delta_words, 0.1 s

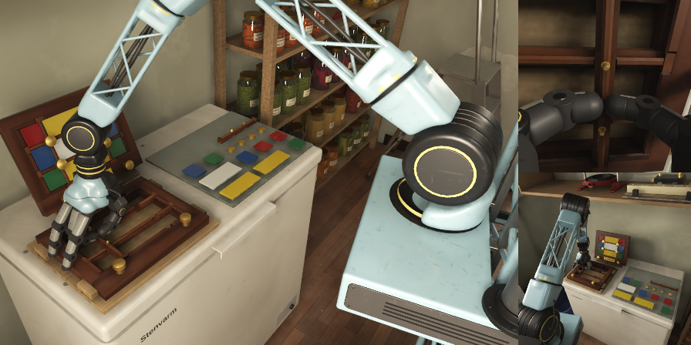R -353 751 761, -6 99 -10, -61 -12 -79, 1, tips 0 -14 158, 30 99 175, 0 10 160, -30 95 176. Base. Camera 1649, 2 58 81, 100 -4 0

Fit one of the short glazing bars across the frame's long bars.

R left 1 down 6 tipnear 3 tipleft 4 close 1t500507496i500500500m500491495r500500500 B500500500
